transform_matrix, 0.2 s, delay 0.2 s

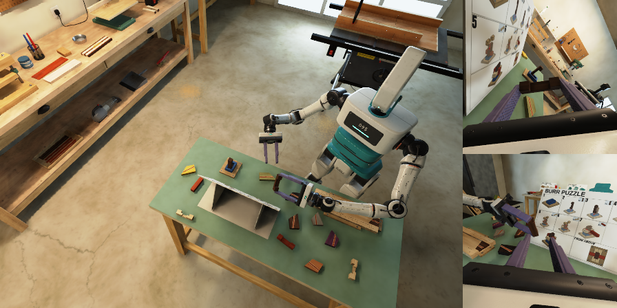R 549 -209 172, 58 77 -27, 78 -62 -10, 45. L 596 -87 142, 34 -93 -14, -43 -28 86, 95. Base. Camera 1267 309 1349, -38 -47 -80, -80 60 3
right matrix: 0.241 0.778 0.580 0.549 0.150 -0.620 0.770 -0.209 0.959 -0.099 -0.267 0.172; gripper: 0.045
left matrix: 0.838 -0.429 0.338 0.596 0.230 -0.284 -0.931 -0.087 0.495 0.858 -0.140 0.142; gripper: 0.095
base: 0.000 0.000 0.000

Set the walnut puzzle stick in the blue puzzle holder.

right matrix: -0.024 0.827 0.562 0.538 0.278 -0.534 0.799 -0.190 0.960 0.175 -0.217 0.178
left matrix: 0.838 -0.429 0.338 0.596 0.230 -0.284 -0.931 -0.087 0.495 0.858 -0.139 0.142; gripper: 0.085
